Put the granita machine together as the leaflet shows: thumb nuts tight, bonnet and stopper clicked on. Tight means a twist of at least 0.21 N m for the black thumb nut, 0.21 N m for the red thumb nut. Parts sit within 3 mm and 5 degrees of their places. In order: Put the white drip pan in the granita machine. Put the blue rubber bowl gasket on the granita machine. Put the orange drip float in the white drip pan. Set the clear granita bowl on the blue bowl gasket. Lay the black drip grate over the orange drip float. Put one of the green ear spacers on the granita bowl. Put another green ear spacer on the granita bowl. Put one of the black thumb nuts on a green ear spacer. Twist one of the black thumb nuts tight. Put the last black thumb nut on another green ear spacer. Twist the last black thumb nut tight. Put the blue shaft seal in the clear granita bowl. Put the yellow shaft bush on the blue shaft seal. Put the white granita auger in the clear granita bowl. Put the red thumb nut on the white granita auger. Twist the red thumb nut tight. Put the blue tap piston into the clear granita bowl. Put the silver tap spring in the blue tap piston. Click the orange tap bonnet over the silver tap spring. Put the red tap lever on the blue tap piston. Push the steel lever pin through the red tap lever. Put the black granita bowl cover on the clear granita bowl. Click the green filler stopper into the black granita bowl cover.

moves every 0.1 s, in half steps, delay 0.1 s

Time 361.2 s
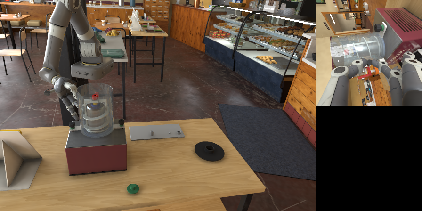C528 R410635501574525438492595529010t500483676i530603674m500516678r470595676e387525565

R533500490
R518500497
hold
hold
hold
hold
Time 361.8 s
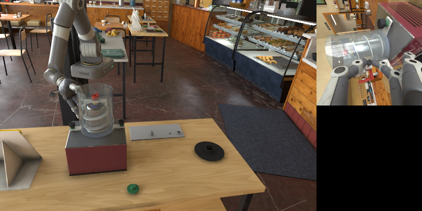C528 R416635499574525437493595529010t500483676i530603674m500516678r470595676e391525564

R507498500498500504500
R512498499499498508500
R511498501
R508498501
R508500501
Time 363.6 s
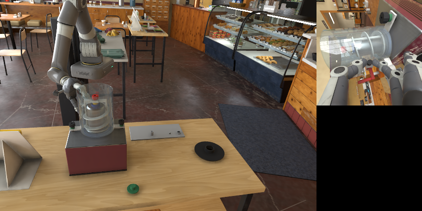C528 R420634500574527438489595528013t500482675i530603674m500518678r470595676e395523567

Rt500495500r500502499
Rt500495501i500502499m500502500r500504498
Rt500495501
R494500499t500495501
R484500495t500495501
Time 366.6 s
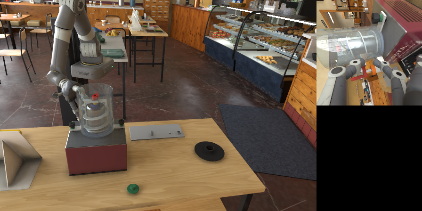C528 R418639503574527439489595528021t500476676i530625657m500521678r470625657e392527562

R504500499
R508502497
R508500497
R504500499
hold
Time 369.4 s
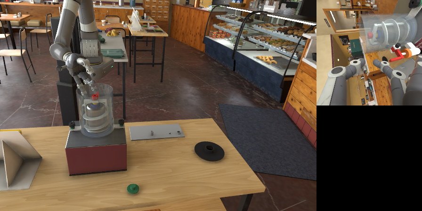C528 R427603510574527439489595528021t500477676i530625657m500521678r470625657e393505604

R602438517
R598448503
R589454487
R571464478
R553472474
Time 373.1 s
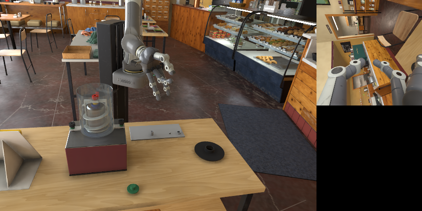C528 R517585474564528429492595529022t500476676i530625657m500521678r470625657e466502599

R549560521498468527500t500481500m500519500
R556576523496456534500m500512500
R560582522493446540500
R557580519493442543500
R556576517493440543500
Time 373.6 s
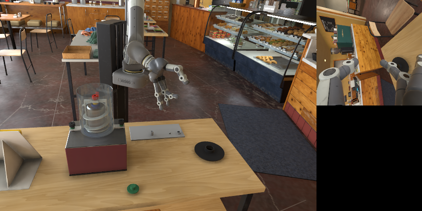C528 R531602480575545452457589517062t500457676i530625657m500542678r470625657e471504585

R553572517492440542500
R552570515491440540500
R551570514491440540500
R551570514488440540500
R552568515487438538500
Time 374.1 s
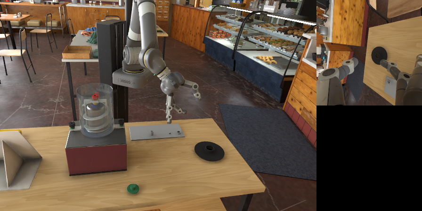C528 R545624485568573490428564474064t500455676i530625657m500542678r470625657e483510566

R552568515485438537500
R554572514482440536500
R557574514481440535500
R558576516480438533500
R559582518479438531500
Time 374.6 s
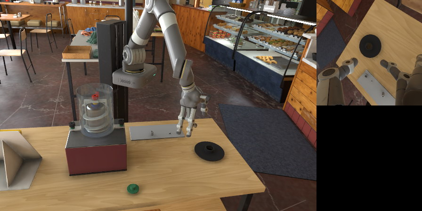C528 R560644489537592510441532425064t500455676i530625657m500542678r470625657e501522555

R562588518479440529500
R563592517478442527500
R557588514480450523500
R547578515484462515500
R533564510487474510500
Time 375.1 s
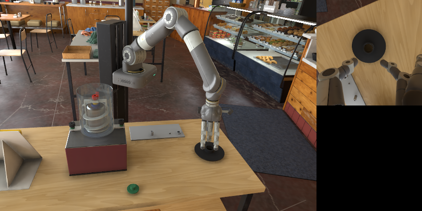C528 R576669493506600504488505401064t500455676i530625657m500542678r470625657e525539553

R521554504492482506500
R510540503495492504500
R503526500497498500500
R500510500
hold
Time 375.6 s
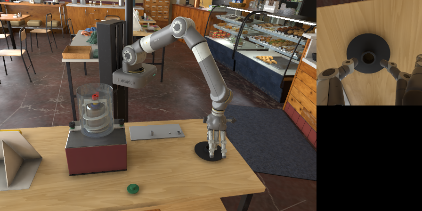C528 R581682495500600498503498400064t500455676i530625657m500542678r470625657e534548553

hold
R500500500
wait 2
R498508501
R497518502
R498526501
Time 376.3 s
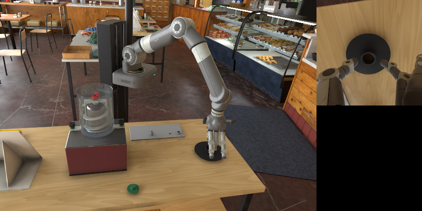C528 R581683495500600498503498400064t500455676i530625657m500542678r470625657e534549553

R500530500
R500524500
R498514501
R498506501
hold
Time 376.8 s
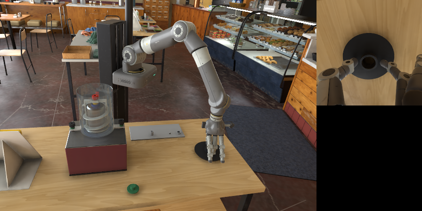C528 R581690495500600498503498400064t500455676i530625657m500542678r470625657e535552551

Rt500504500m500496500
Rt500512500m500488500
Rm500488500
Rt500503499m500496499
Rt500511497i500495504m500483495r500497502
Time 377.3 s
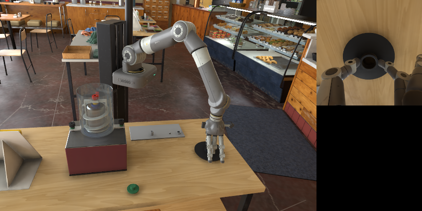C528 R581690495500600498503498400048t500463676i530625657m500534678r470625657e535552551

Rt500521494i500493506m500468489r500494505
Rt500527491i500493506m500460483r500493506
Ri500492506m500461484r500492506
Rt500527491i500492506m500461484r500492506
Ri500492506r500492506
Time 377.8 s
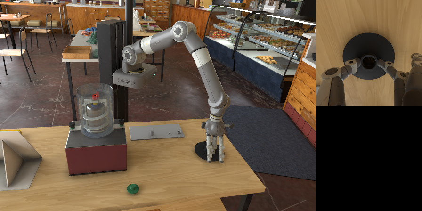C528 R581690495500600498503498400044t500465675i530615665m500532677r470615665e535552551

Rt500526492i500492505m500462485r500492505
R500496500t500525492i500492505m500463485r500492505
R499482498i500492505r500493504
R494462499500502500500i500492504m500463486r500493504
R473438498500506500500t500525493i500495503r500494503
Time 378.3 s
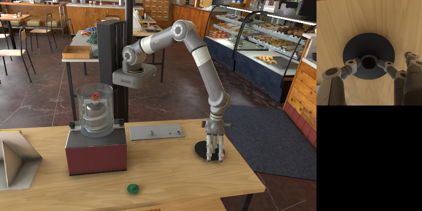C528 R580687495500600498502498400044t500465675i530603673m500532677r470604672e535551552

R450420493500508500500i500497502r500495502
R427414491501512502500t500524493i500497501m500464486r500496502
R416414489501516502500i500499500r500496502
R409414487501520502500
R407412488501522502500t500523493i500498501m500465487
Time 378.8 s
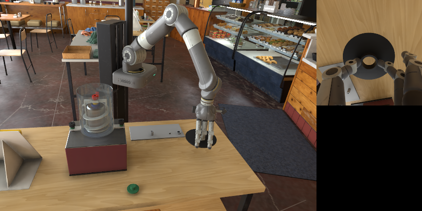C528 R563665493500600498491498400044t500465675i530598675m500532677r470596676e523534557

R407414488501522502500
R406414489501522502500
R405414488501524502500
R406414486501526502500
R406416486501526502500
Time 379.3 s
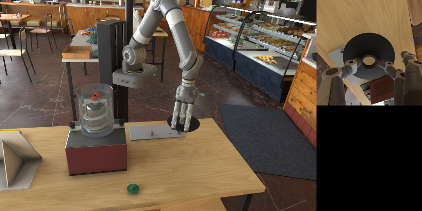C528 R537641490500600498469498405044t500465675i530596676m500532677r470595676e506518566

R405418488501528502500
R405418488502528503500
R403418486502528503500
R402418485501528502500
R401420486501526502500
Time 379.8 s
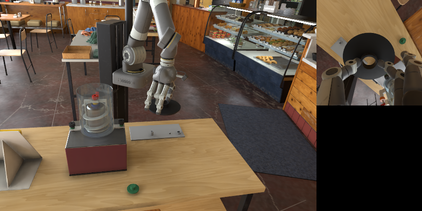C528 R510618486499600498445498417044t500465675i530596676m500532677r470595676e490509574

R399424487501526502500
R398426485501526502500
R395428485501526502500
R393432486501526502500
R391438486501524502500
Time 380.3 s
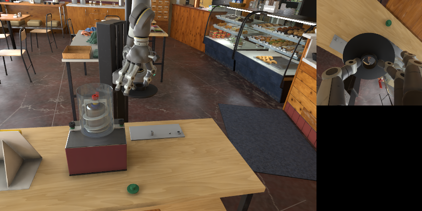C528 R482598483499600498426498433044t500465675i530596676m500532677r470595676e479505580

R388444483501522502500
R384454484501520502500
R382468485501518502500
R388488486500516500500
R402510487500514500500
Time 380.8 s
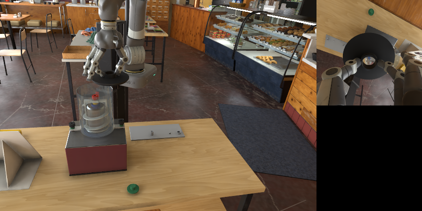C528 R450585479499600499414499449044t500465675i530596676m500532677r470595676e475506576

R428530492501510502500
R457542493500506503500
R480538497498504501500
R496526501
R501514502
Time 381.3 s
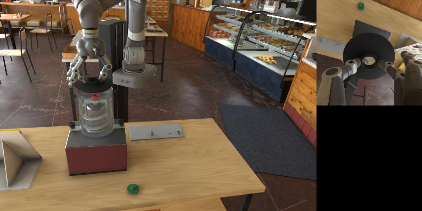C528 R436594477499600500410499455044t500465675i530596676m500532677r470595676e475509567

hold
hold
hold
hold
R500504503
R500508503
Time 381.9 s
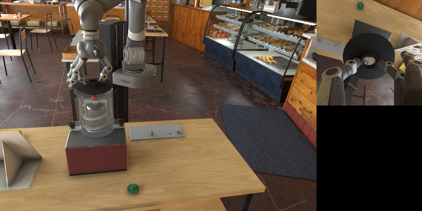C528 R436595478499600499411499455044t500465675i530596676m500532677r470595676e475509567

R498512501
R500516500
R500518500499500498500
R501514502
R500510500
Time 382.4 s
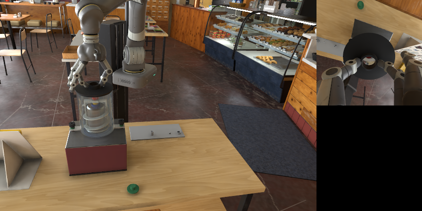C528 R436599478499600499411499455044t500465675i530596676m500532677r470595676e475509567

R500502500
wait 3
R500502500t500512497m500482495
Rt500499500m500499500
Rt500498500m500501500
Rt500497500m500502500
Rt500497500m500503500
Rt500492500i500508496m500508500r500508496
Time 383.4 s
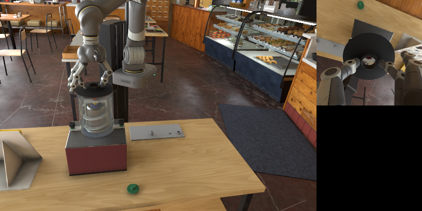C528 R436600478500600499411499455049t500462675i530596676m500535678r470595676e475509567

Rt500491500i500517490r500517491
Rt500491500i500517490r500518489
Rt500493501i500516489r500514490
Rt500494501i500513490r500511492
R500496500t500496501i500510492r500511492
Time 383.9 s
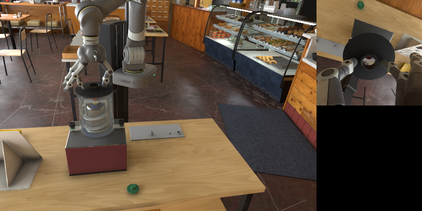C528 R436600478500600499411499455065t500453675i530616664m500542678r470615665e475509567

R500486500r500507494
R500474500t500502500i500503497
R500464500t500504500r500503497
R500466500i500501499r500503497
R500476500t500503500
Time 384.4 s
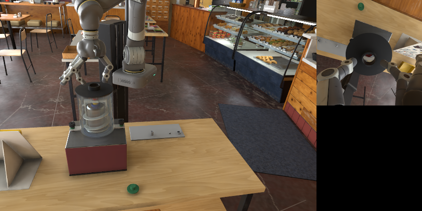C528 R436594478499600499410499455066t500453676i530624657m500542678r470621660e474509568

R500488500
Rr500503497
hold
Rr500503497
Rr500503497
Rr500503497
Rr500506494
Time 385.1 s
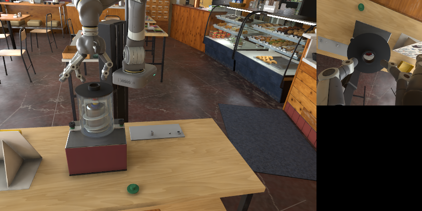C528 R436592478500600499411499455064t500455676i530625657m500542678r470618663e474508569

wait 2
R505484496500498500500t500509500m500492501
R510468490500496500500t500512500m500489501
R524472476500494500500t500512500m500488500
R539486459501492502500t500502499m500498499
R553520441501488502500t500509498i500497503m500488497r500504496
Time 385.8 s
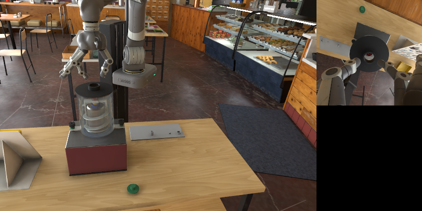C528 R438587475500600499412499453045t500464676i530625657m500532678r470619662e475509568

R561552432500484500500t500504500i500501500m500496500r500506495
R560576434500480500500t500504501m500497501
R557588436499478498500t500503499i500500499m500496499r500505495
R553596441497476500500t500513496i500496503m500481493r500499501
R550600444497474500500t500501500i500502498m500501500r500502498
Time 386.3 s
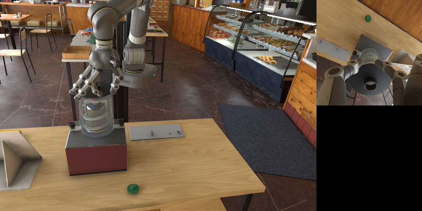C528 R454601458499600500421500439032t500470676i530624658m500526678r470623658e482518552

R550602447497472500500i500503497m500507503
R545604447497472500500i500503497r500501499
R544606449497474500500i500505496r500502498
R543608451497474500500i500505496
R543610451497474500500i500508493
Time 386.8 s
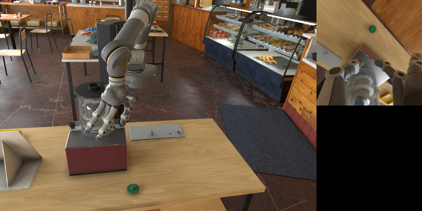C528 R468630443499600500439500420031t500472676i530619662m500526678r470623659e487532535

R542610453497474500500i500504496r500503497
R540610454497476500500
R539608455497480500500
R532602460496482501500
R527594466496486501500
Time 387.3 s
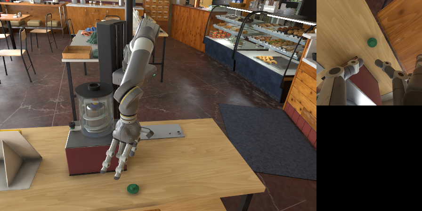C528 R479660429499600500460500409032t500471676i530625657m500526678r470622659e490553520

R520580477497490500500
R510564487497492500500
R502546493
R499530498
R500514500
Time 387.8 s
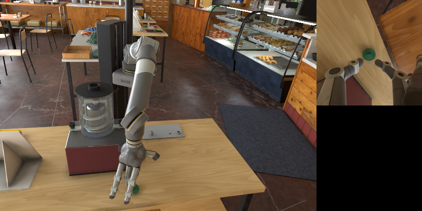C528 R484681424499600499469499405032t500471676i530625657m500526678r470622659e490568513

R500502500499500498500
R500498500
hold
hold
R501508502
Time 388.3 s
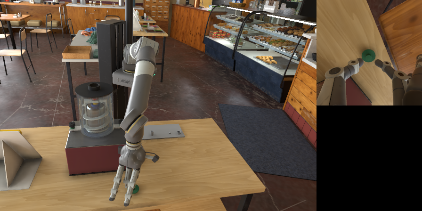C528 R484682424499600499469498405032t500471676i530625657m500526678r470622659e490569513

R500518503
R498528501
R500530500
R500524500
R500514500
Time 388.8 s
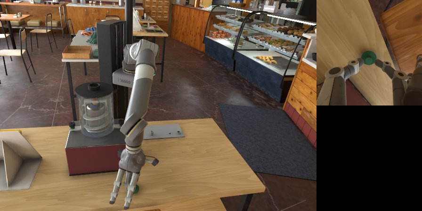C528 R484688424499600499468499405032t500471676i530625656m500526678r470622659e490572512

R500506500
hold
hold
Rt500508500m500491500r500502498
Rt500512500m500488500
Rt500501500i500500501m500497499
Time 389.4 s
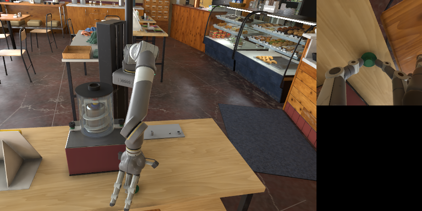C528 R484690424499600498469498405029t500473676i530625656m500525678r470622659e490573511

Rt500504498i500497503m500493497r500501499
Rt500505498i500493506m500491496r500499501
Rt500507498i500493506r500497503
Ri500495504m500491497r500495504
Rt500507498i500497502m500490497r500494504
